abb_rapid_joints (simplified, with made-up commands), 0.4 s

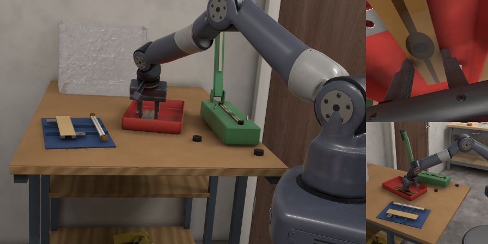R joints 28 70 42 -26 50 57, 652 -397 29, 14 -45 -88, 95 31 -1, 40. Torso joints 471. Base. Camera 93 932 402, 30 -92 -26, -94 -33 8
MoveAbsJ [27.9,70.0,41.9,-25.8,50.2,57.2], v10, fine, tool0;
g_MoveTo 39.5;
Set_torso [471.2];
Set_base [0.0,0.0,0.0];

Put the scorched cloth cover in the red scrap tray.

MoveAbsJ [27.8,70.3,42.0,-25.9,49.9,57.4], v10, fine, tool0;
g_MoveTo 31.6;
Set_base [-0.1,-0.1,0.0];
